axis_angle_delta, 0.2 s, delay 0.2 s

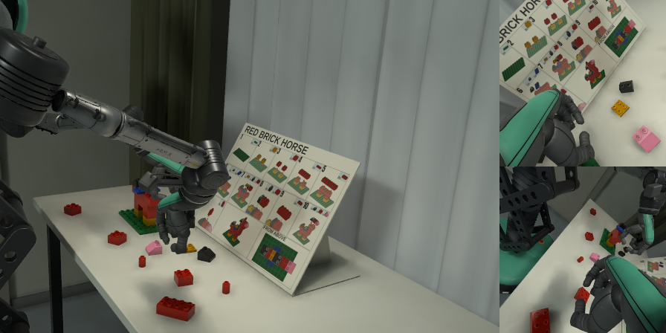R 335 -346 104, -1 1 -100, -6 100 1, 11, tips 18 29 106, 17 66 107, 6 44 74, -10 40 66, -22 39 59. L 437 -79 94, -1 -3 -100, -95 33 0, 6, tips 17 -30 106, 19 -58 106, 6 -43 73, -10 -41 65, -21 -39 58. Camera -11 -1219 537, 48 83 -27, 87 -49 6

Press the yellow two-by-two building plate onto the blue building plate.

right position: 0.0 0.0 0.0; gripper: 1.1; thumb: 0.0 0.0 0.0; index: 0.1 -0.1 0.0; middle: 0.0 0.0 0.0; ring: 0.0 0.0 0.0; little: 0.0 0.0 0.0
left position: 0.7 -5.0 -2.6; rotation: 0.14 -0.08 -0.99 8.7; gripper: 0.4; thumb: 0.0 -0.3 0.1; index: -0.1 -0.3 0.2; middle: 0.0 0.0 0.2; ring: 0.0 0.0 0.1; little: 0.0 0.1 0.1
